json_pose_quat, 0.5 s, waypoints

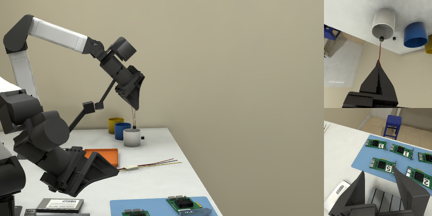R 290 -330 123, 74 23 -63, 44 -88 20, 75. L 414 344 130, 67 25 -70, -36 93 0, 0. Camera 261 -1464 478, 13 97 -19, 99 -13 1
{"right": {"position": [0.290, -0.330, 0.123], "rotation": [0.009, -0.868, -0.247, -0.430], "gripper": 0.075}, "left": {"position": [0.414, 0.344, 0.130], "rotation": [0.380, -0.167, 0.907, 0.068], "gripper": 0.000}}

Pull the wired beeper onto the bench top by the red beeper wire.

{"left": {"position": [0.404, 0.344, 0.137], "rotation": [0.360, -0.166, 0.915, 0.071]}}
